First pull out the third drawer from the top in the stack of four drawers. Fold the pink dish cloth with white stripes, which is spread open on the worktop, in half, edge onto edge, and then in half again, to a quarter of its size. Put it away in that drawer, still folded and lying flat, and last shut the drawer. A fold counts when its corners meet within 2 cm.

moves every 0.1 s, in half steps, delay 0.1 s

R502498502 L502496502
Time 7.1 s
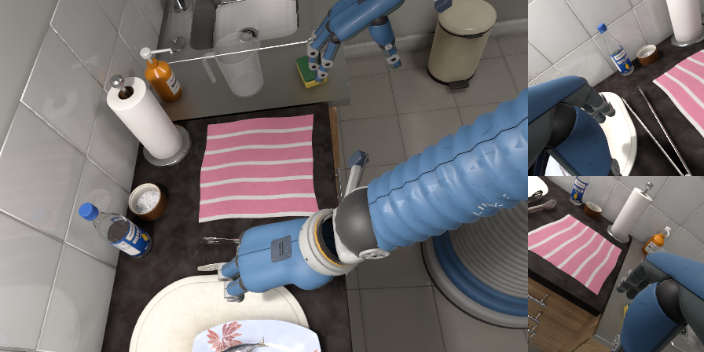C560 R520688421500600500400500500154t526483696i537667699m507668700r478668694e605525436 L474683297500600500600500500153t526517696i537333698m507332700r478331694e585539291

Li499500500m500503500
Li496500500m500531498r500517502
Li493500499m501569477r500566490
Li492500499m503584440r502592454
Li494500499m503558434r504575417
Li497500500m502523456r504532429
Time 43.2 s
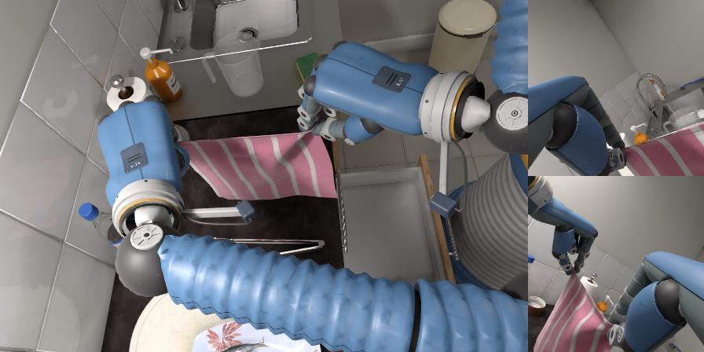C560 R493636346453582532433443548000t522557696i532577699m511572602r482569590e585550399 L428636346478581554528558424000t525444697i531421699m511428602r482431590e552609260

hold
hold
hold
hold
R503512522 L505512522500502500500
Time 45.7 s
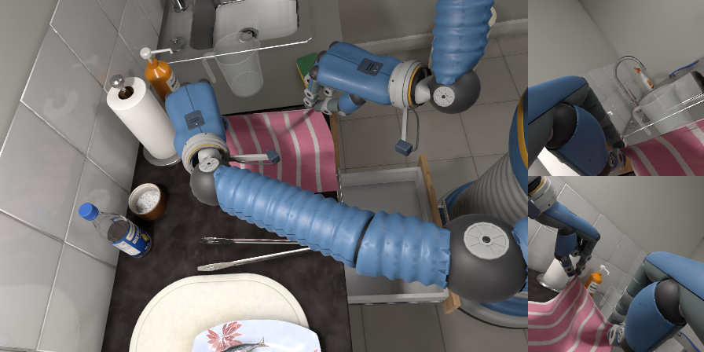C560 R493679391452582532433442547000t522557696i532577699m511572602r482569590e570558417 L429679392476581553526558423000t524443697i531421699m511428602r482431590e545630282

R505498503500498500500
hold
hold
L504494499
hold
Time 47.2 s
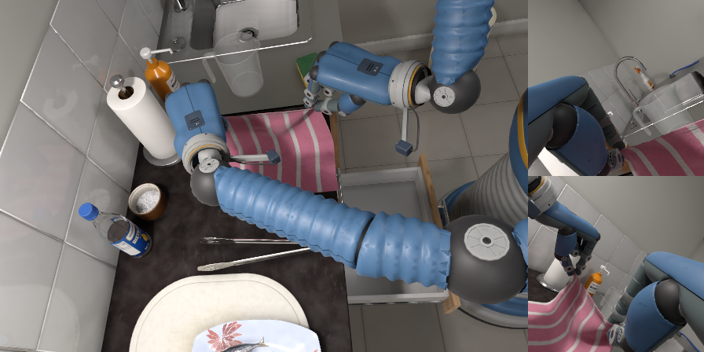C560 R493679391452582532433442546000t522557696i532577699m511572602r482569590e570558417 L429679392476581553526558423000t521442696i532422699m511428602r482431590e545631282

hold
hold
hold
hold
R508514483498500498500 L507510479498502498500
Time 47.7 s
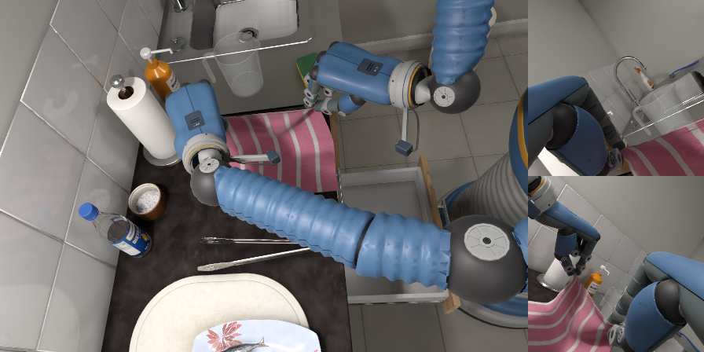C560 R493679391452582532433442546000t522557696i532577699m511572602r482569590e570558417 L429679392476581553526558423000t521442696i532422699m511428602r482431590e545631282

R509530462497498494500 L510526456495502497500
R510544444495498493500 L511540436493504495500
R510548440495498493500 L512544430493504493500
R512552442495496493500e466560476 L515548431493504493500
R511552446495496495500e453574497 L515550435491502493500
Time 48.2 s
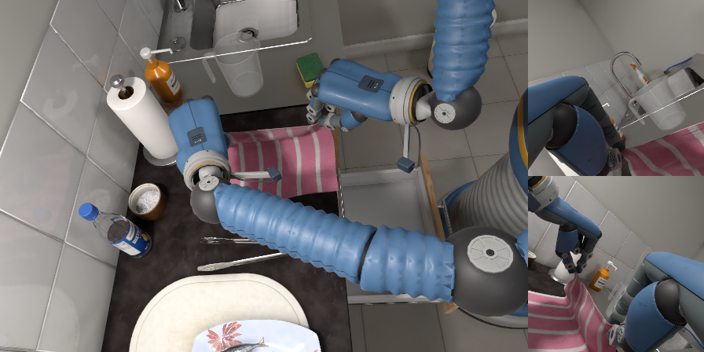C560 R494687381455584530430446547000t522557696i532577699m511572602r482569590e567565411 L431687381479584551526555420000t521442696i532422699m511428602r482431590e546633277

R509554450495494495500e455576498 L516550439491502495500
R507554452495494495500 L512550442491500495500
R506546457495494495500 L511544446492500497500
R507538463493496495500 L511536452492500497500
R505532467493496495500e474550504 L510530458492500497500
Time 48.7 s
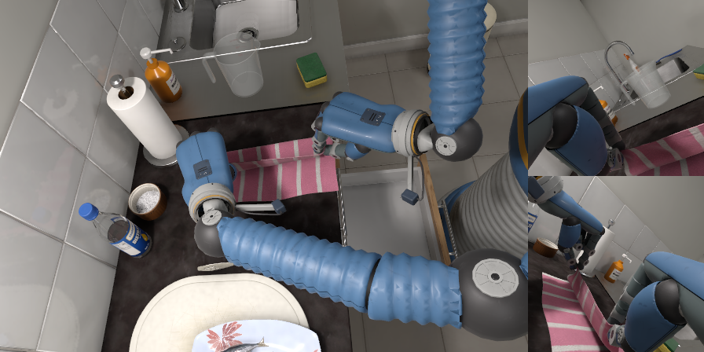C560 R495699369458587527427451547000t522558696i532577699m511572602r482569590e561577407 L432699367482587546527549417000t521441696i532422699m511428602r482431590e548636271

R504530471495496495500e468560515 L509528464492500497500e497526523
R502528473495496495500e471558512 L508526469
R503524475495498497500 L506524471494500499500
R502514484 L505514479496500499500
R505506491
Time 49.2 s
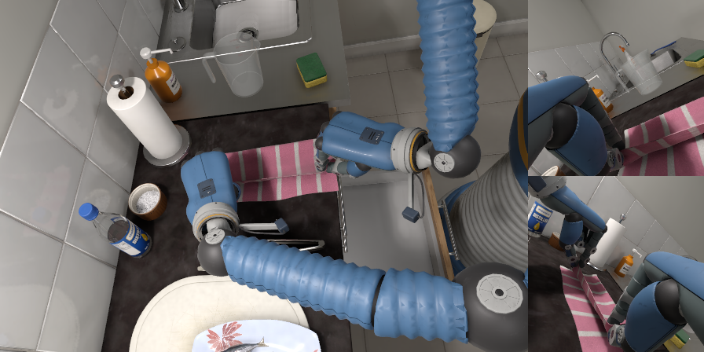C560 R495706362462589524424455547000t522558696i532577699m511572602r482569590e557586408 L433706359483589542528545415000t521441696i532422699m511428602r482431590e549638269

hold
hold
hold
R502496502500500498500
R502496500 L506494499
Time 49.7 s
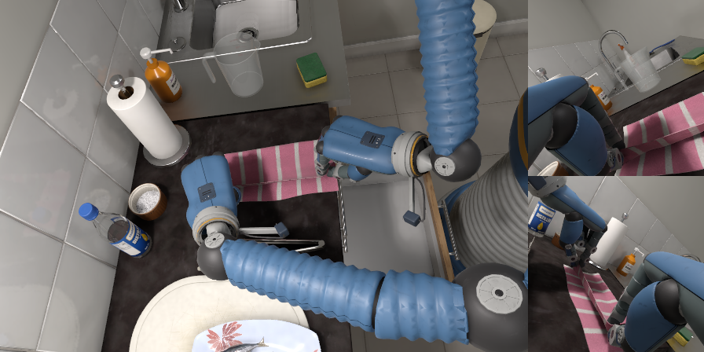C560 R496706362461589523424455547000t522558696i532577699m511572602r482569590e557586408 L433706358484589542528545415000t521441696i532422699m511428602r482431590e548638269

R501496490 L504494497
R499496480 L503494494
R499496480
L504496497
hold
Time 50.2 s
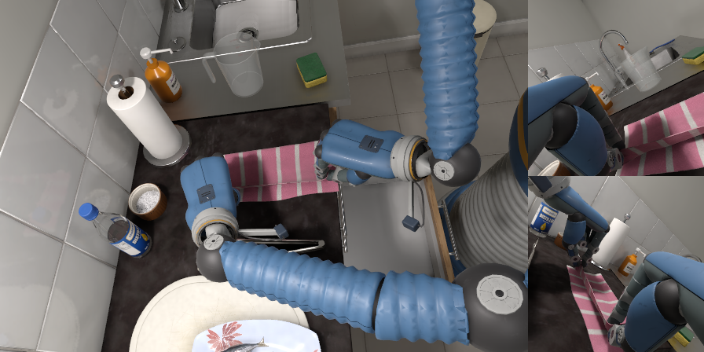C560 R495706358462590524424456547000t522558696i532577699m511572602r482569590e557587406 L433706357484589542528545415000t521441696i532422699m511428602r482431590e548638269

L505496503
hold
hold
hold
Rt507525492i504476489m500500501r500499501 Lt509475492i505525489m500500501r500501501
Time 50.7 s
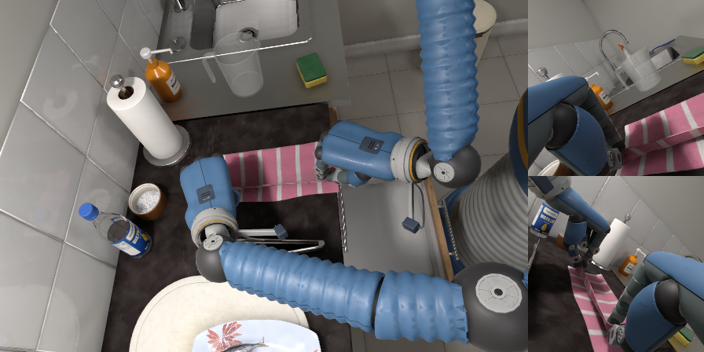C560 R495706358462590523424456547000t522558696i532577699m511572602r482569590e557587406 L433706357484590542528545415000t521441696i532422699m511428602r482431590e548638269

Rt506512497i501496498m500498507r500497506 Lt507488497i501507496m500501507r500503507
Rt505498501i497518503m500497512r500498508 Lt506502501i498486501m500503512r500502508
Rt504493502i496518501m500500510r500496512 Lt506508502i497478503m500500510r500503511
Rt504490502i496520500m499501510r500498511 Lt506510502i497480501m500499510r500502510
Rt500494501i498509499m500500507 Li499490500m500500507
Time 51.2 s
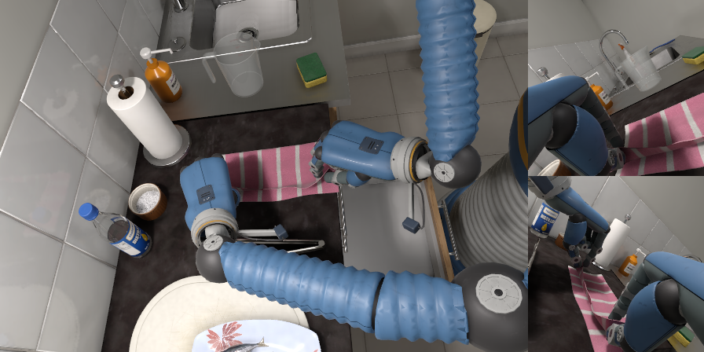C560 R495706358462590523424456547002t526554698i530593700m511570614r482565602e557587406 L433706357484590541528545415002t526446698i529405701m511430614r482435602e548638269

Rt500498500m500500503 Lt500502500i500498499m500500503
Rm500500501 Li500501500m500500501
Ri500499501
hold
Ri500499500
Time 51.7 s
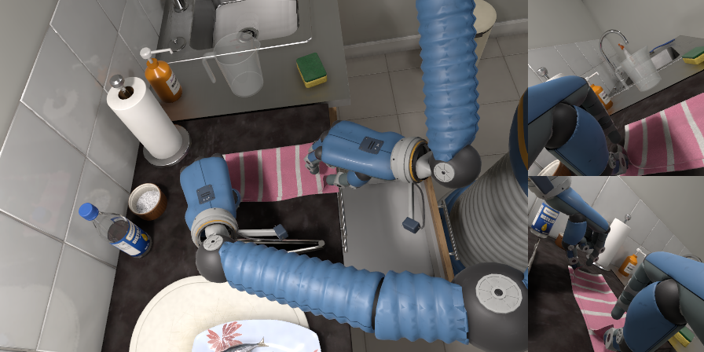C560 R495706358462590523424456547009t527551698i529600700m511570619r482565607e557587406 L433706357484590541528545415008t526450698i529401700m511430619r482435606e548638269

hold
hold
hold
R517494494 L512492486
R530490486 L516488469
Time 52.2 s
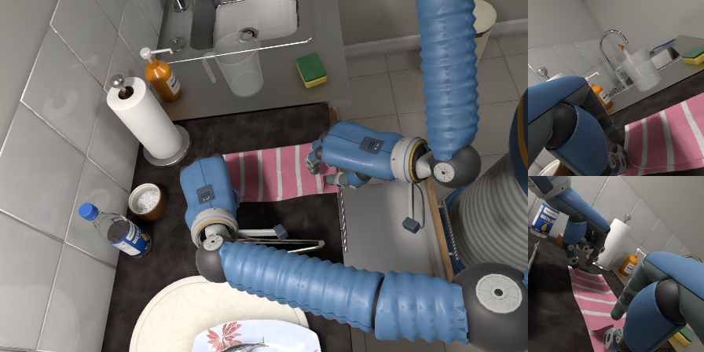C560 R495706358462590523424456547008t527551698i529598700m511570619r482565607e557587406 L433706357484590541528545415008t526450698i529401700m511430619r482435606e549638268

R542484480 L522482456500498500500
R540478482498498500500 L524474456502496498500
R528464500494490499500 L534464467503488495500
R515450522490484497500 L541452476503480494500
R504442542485476496500 L552444485505474491500
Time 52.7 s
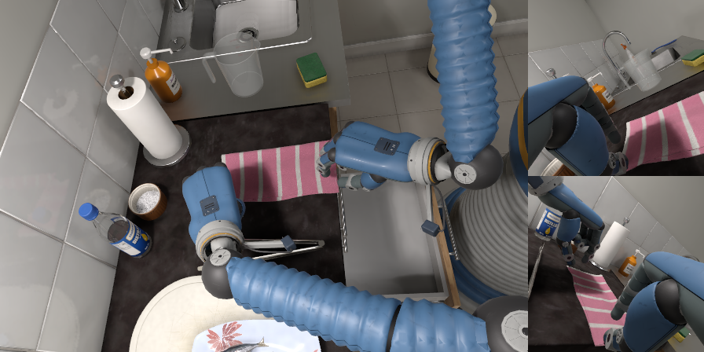C560 R502702355461590520422456545008t527551698i529598700m511570619r482565607e559580408 L437702348483589541533545417008t526450698i529401700m511430619r482435606e554632251

R499448551483472496500 L561442487507468489500
R494462557481468495500 L571450490508466487500
R489484564479464495500 L584466494510462486500
R485504569477462495500e489496669 L595482499510460484500
R484518573477462495500 L598494504510460484500
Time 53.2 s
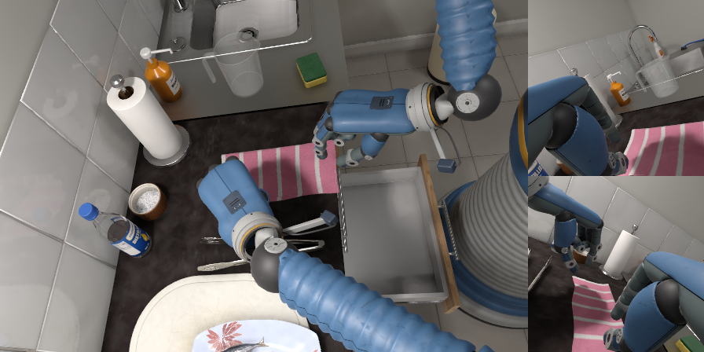C560 R500694365462592498412464530008t527551698i529598700m511570619r482565607e559569440 L452692345479589541559545433008t526450698i529401700m511430619r482435606e566612231

R484522571477464495500 L596494509510462484500
R482522573475464497500 L598498508510460482500
R482524573475464497500e521544675 L600500506509458481500
R485522567477468497500e528534641 L600506508507458479500
R489518554483474496500e527528607 L599514514505458479500
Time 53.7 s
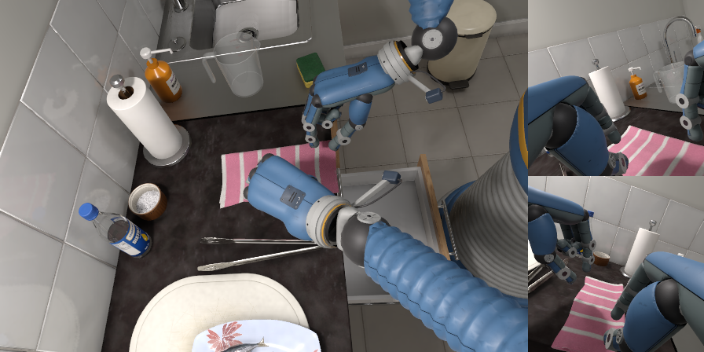C560 R496699379469591471405470508008t526551698i529598700m511570619r482565607e563575477 L474691346474587542582543463008t526450698i529401700m511430619r482435606e574588231

R493508533490484499500e515522565 L592526525505458479500
L586538534505458481500
L570542537504466483500
R500498502500502500500 L553540535502474486500
R502498500 L532526526499486490500
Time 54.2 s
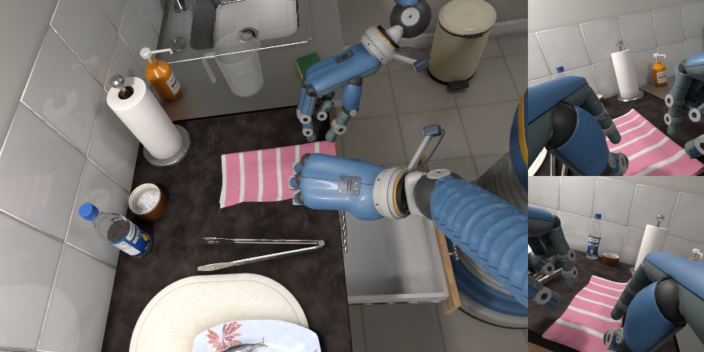C560 R495701384473589462404471500008t526551698i529598700m511570619r482565607e565577486 L492698351471587539594534495008t526450698i529401700m511430619r482435606e568580245

hold
hold
L503498504500502498500
hold
hold
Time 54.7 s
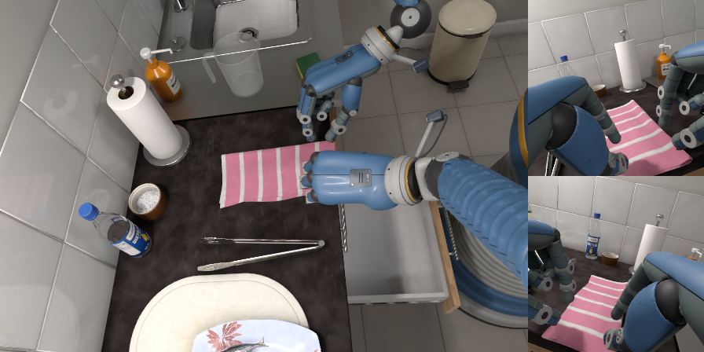C560 R495701384473589463404472501008t526551698i529598700m511570619r482565607e565577486 L495701353472588538595530499008t526450698i529401700m511430619r482435606e566579249

hold
hold
hold
hold
Lt498518500i504507500
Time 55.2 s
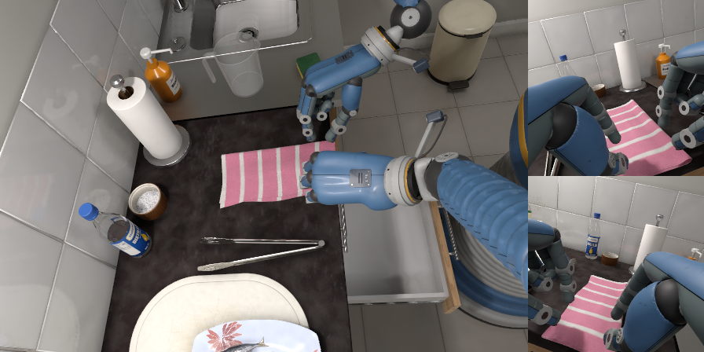C560 R495701384473589463404472501008t526551698i529598700m511570619r482565607e565577486 L495701354472588538595530499008t526450698i529401700m511430619r482435606e566580249

Lt497524501
Lt497524500i504508499
Lt497521499i503504499
Lt498514499
Li503501500
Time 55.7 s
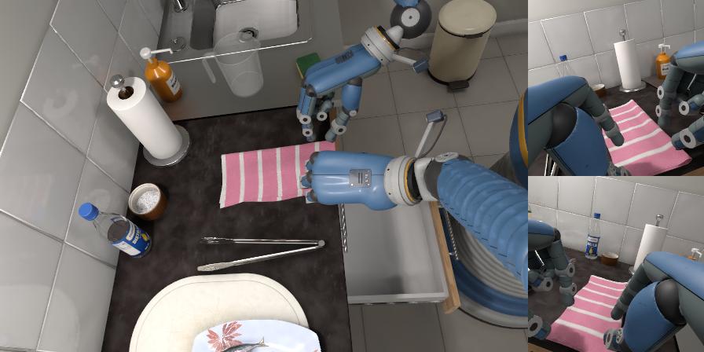C560 R495701384473589463404472501008t526551698i529598700m511570619r482565607e565577486 L495701354472588538595530499035t522481698i534410699m511430619r482435606e566580249

hold
hold
hold
hold
Rt498485500i503494500
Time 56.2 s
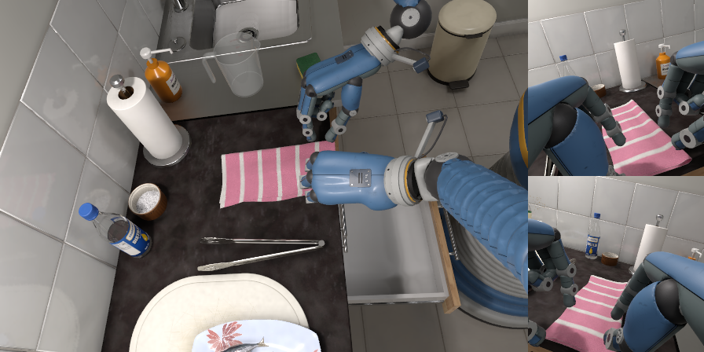C560 R495701384473589463404472501008t526551698i529598700m511570619r482565607e565577486 L495701354472588538595530499039t521486697i537411699m511430619r482435606e566580249

Rt497476501
Rt497476501i504493500
Rt497477499
Ri503497500
hold
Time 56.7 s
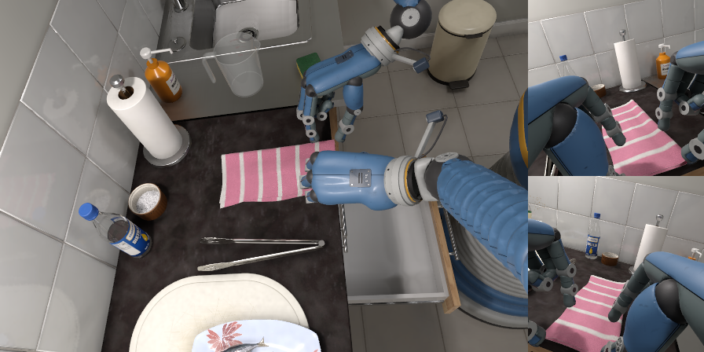C560 R495701384473589463404472501036t522519698i534591700m511570619r482565607e565577486 L495701354472588538595530499039t521486697i537411699m511430619r482435606e566580249

Ri503500500
Ri502500500
hold
hold
R502522498 L502522502e484530502
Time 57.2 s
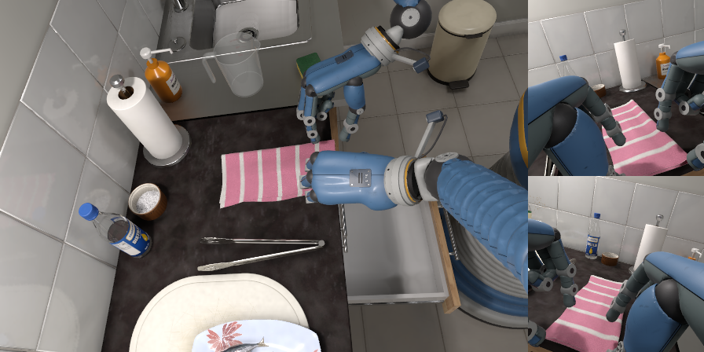C560 R495701384473589463404472501040t521514697i537590700m511570619r482565607e565577486 L495701354472588538595530499039t521486697i537411699m511430619r482435606e566580249

R502548498500500502500 L500548502500500498500e475550506
R500560498 L498562502
R496554499 L494554501
R492534499 L492536499
R492522499 L490520499
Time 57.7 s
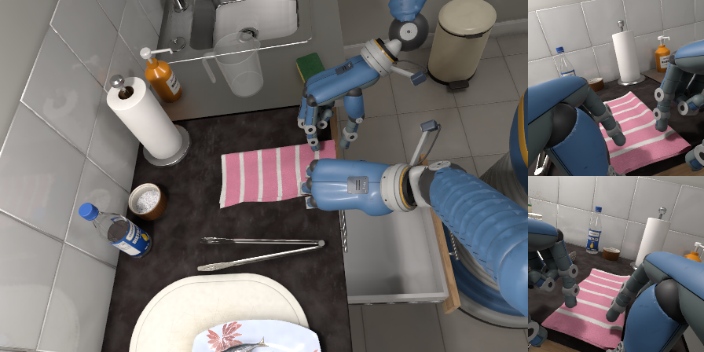C560 R494711383473589463404471501040t521514697i537590700m511570619r482565607e560586484 L494711354473589538596529499039t521486697i537411699m511430619r482435606e561589250

R492508501 L492508499500500500500
L498502500
hold
hold
R504502499500500498500t505513501i493498500 L504502501t505487501i493501501
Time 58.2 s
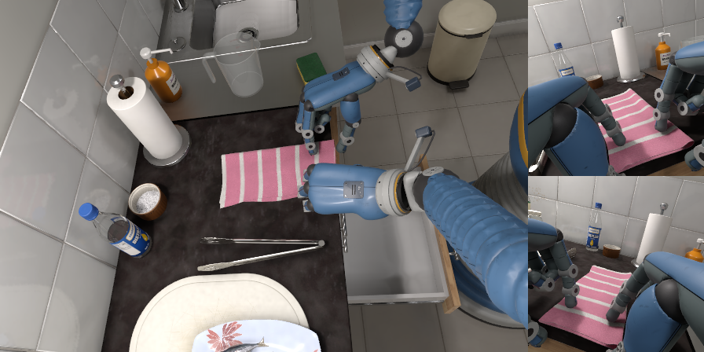C560 R493713383473589463404471501040t521514697i537590700m511570619r482565607e560588484 L493713354473589538596529499039t521486697i537410700m511430619r482435606e561590250

R506504499499500496500 L508504503
R512508500500500498500t504512500i495496500 L514506500500500502500t504487500i495503500
R516510502500500502500t501510500i499494500 L518510499499500504500i499507500
R521512503501500504500t501504500i501492499 L520512499499498506500i500508499
R522512501503500506500t501504500i501493498 L522512499499498506500i501510498
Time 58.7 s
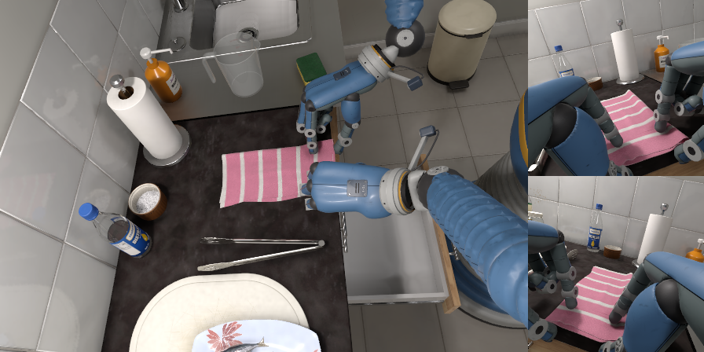C560 R494713383472588462405470501025t526530698i530590702m511570619r482565607e559589485 L494713355471588538595532499026t526471698i530409702m511430619r482435606e560592250

R524512501503502506500t501516498i503482495m500500498r500500497 L524512501499500506500t501485499i502516495m500500498r500500498
R526512498501500508500t502528495i504474490m500499495r500500495 L526512500499500508500t502473496i505526490m500501495r500500495
R528514498501500508500t502535492i505468486m500499495r500500495 L526514500499500510500t503465492i506534485m500501495
R524516499501500510500t502529492i505474487m500500495r500500495 L527516502499500510500t502471492m500500495r500500495
R522518497501500510500t501523494i503482491m500500495r500500495 L522518501498500512500t501478494i502520491m500500495r500500495
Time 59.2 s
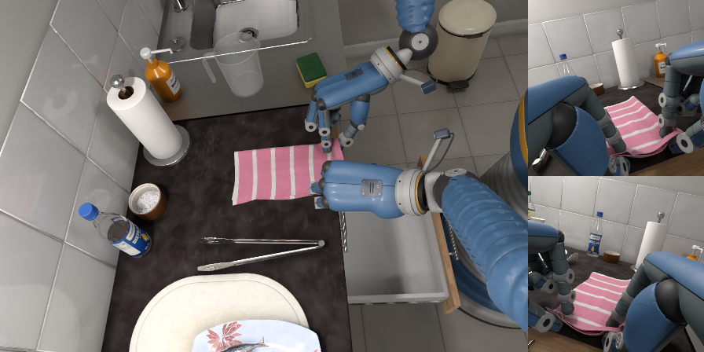C560 R498713383465586462407462501000t528546697i533571696m511570614r482565601e558593484 L499713355463584538591541500000t528453696i534429696m511430614r482435602e559597249

R526518496502500512500t501524494i503481491m500500495r500501495 L524520501498500514500t501482496i502516493m500500495r500499495
R528520498500498514500t502524494m500500495r500501496 L529520502498500516500t501484496i502514494m500500495r500499496
R530520498501498518500t502525493i503477489m500500495r500501496 L531522502499502518500t501480495i501515493m500500495r500499496e483562510
R530522500501500520500t502525492i503475488m500500495r500501496 L531524502499502524500t502480495i500516492m500499496r500498497e480572515
R530524500501500524500t503526492i504474487m500501496r500501497 L527522502500502530500t502481495e478582519
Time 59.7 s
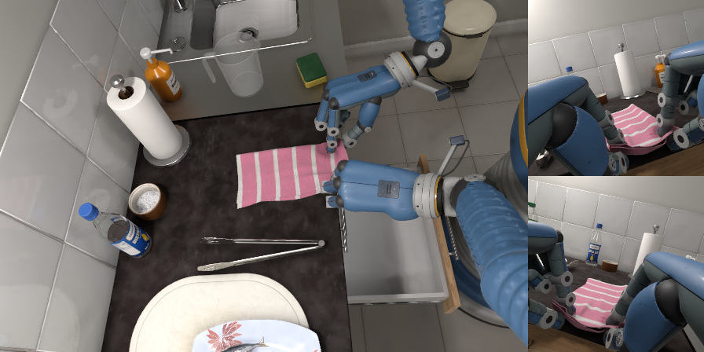C560 R502713382454580462413450501000t527550696i533575698m511570606r482566594e555601483 L503714355451579538585553499000t527449696i541429697m511430606r482434594e556608251

R528528500502500528500m500501497r500502497 L524522501499500533500t503481495i497518492e477582525
R526528498502500532500m500502498 L520526499498500529500t505486496i502518492
R520526499501500522500r500502499 L514524498499500518500t505490498i502514494
R512522500501500510500t503521494i504475489 L510516501499500508500t504492498i499509496m500500502r500500501
R508516499t503516495i504478491r500500501 L502500502t503493499i495505498m500500503r500501502
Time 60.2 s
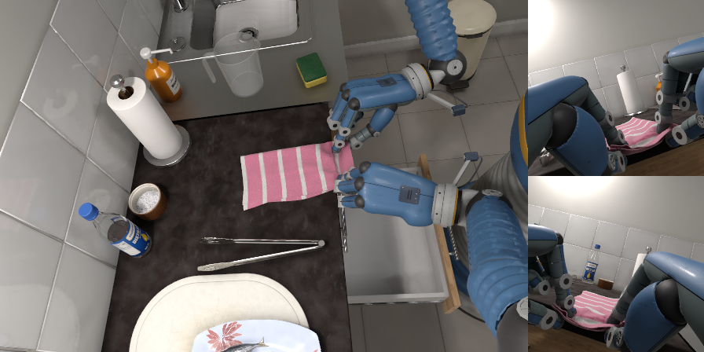C560 R506714382437568462426433502000t526553696i532578699m511572602r482569590e551615477 L506717355436566538572570499000t523447696i535426698m511429604r482433593e552622255

R506512499t502512496i503482492m500499502r500499502 L502492502i500509496r500501503
R504508501t503511497i503485494m500499503r500499502e501502504 L502492500t505492498i501510496r500500501
Rt502506499i502489496m500499504r500499503e501502508 L502492500t505492498i501509496m500500498r500499499
R504508499t501501500i500493498m500499504r500499504 Lm500500496r500499497
Rt501497501i500497499m500499505r500498505 Lm500499496r500499496
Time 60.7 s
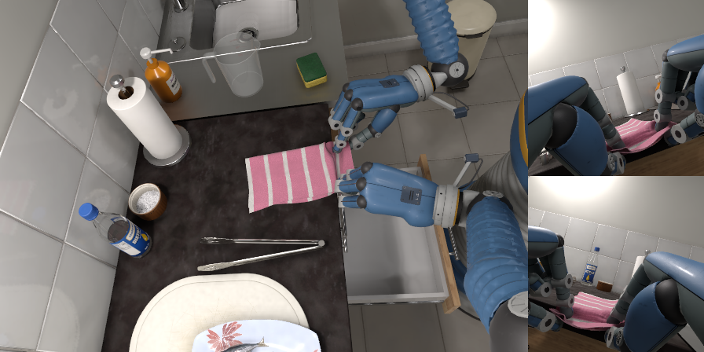C560 R506715382437568463426433501000t526552697i532578699m511571606r482568594e551615478 L506716355435566538571570499000t522448696i532425698m511429606r482433594e552621255

Rm500500505r500498505 Lm500499497
Rt501499500m500500505r500499504
L502496500m500500499r500499499
Rm500500502r500500502 Lm500500499
hold
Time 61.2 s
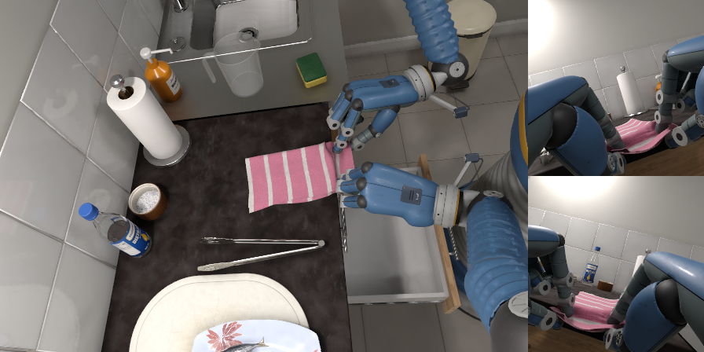C560 R506715382437568463426433501000t527550697i532579699m511570613r482566600e551615478 L506716355435566538571570499000t522448696i532425697m511428602r482431591e552620255

Rm500500501
hold
hold
R502490500502500500500 L502480498
R504472499 L502462498
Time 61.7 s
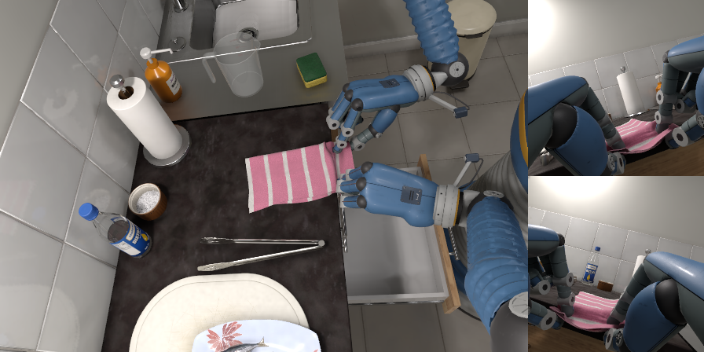C560 R506715382437568463426433501000t527550697i532579699m511570614r482566601e551615478 L506716355435566538571570499000t522448696i532425697m511428601r482431590e552620255

R504454497502500502500 L502448500498502500500
R506442497t500501500i500498499 L504442501
R502434498502498502500t500502500i500497499m500500498r500500498 L502434502e514446484
R498424498t500503499i500496498m500500496r500501497 L496424501500500498500e521438477
R490410499t501504499i501495498m500500496r500501496 L490408501499500496500t505491498i502510496e528420472
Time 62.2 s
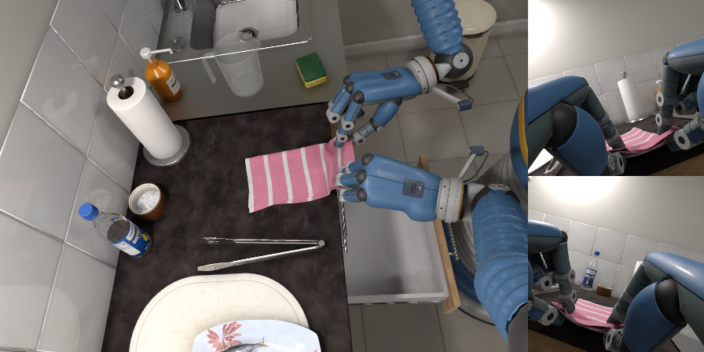C560 R506704382437569463426432500000t526549697i532576698m511570612r482566600e553604480 L506704355436567538571570498000t522448696i532425697m511428601r482431590e555608252

R488396500500500498500t501505499i501495498m500500496r500501497 L486396502499500496500e534406471
R486386500501500496500t501506499i501494498m500501497r500501497 L486384502499502494500t505487497i502514495e546394469
R488382500501500494500i501493498m500501497 L486382500499500492500t506484496i503517493e554392466
R488378502501500494500t501507498i501492497r500500498 L488376502499500492500t505487497i502513495r500500499
R490376501501500492500t501508498i501492497 L490376501499500492500t505488497m500500499
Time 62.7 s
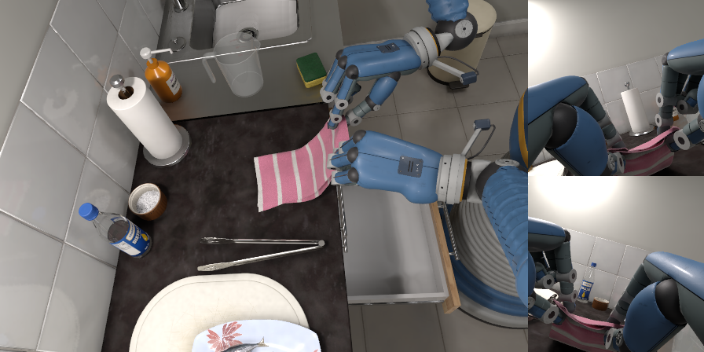C560 R503681382439571464424435499000t527549697i532575698m511571607r482567595e564581487 L502681355440570538575566497000t524449696i535427697m511428601r482431590e566585244

R490374501499500492500t501511497i501492497 L490376501499500492500t504486497i500512495
R492376501501498492500i502492497e582406535 L492376501499500492500t506483495i503515493e575406475
R494380501501500492500t501512497i502491496m500500501r500500501e581416531 L492378501499500492500t506480494i504518492
R494386501501500492500t501513497i502490496e578426523 L494386501501500492500t506477493i504522490
R496404499499500494500t501513496i501488495e565440515 L496404501501500494500t507474492i505525488m500500501
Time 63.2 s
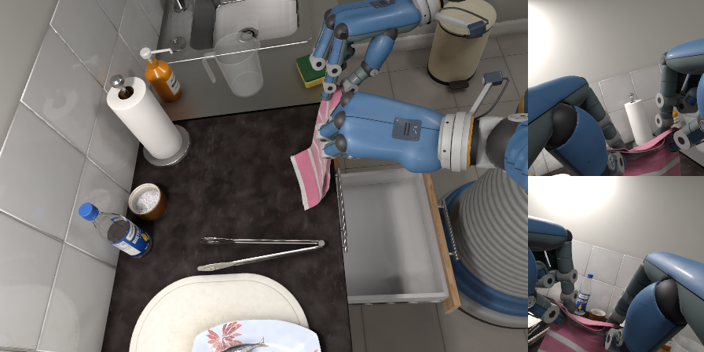C560 R501655382445576464419441498000t527550697i533575698m511571607r482567595e583558494 L500655355445575537580560496000t523448696i532426697m511428600r482431590e584562239

R496426501t501513497 L498426500499500496500
R498456500t501514496i502486494 L500456500t506480494i504519491m500499500
Rt501513497i502488495m500500498r500501498 L500478500t505486496i502513494m500499498r499499498
R502494500t501512497i502489496m500500496r500501497 Lt505490498i502510496r499499499
Rt501510498i502491497m500501496r500501496 Lt505492499i502508497m500500499
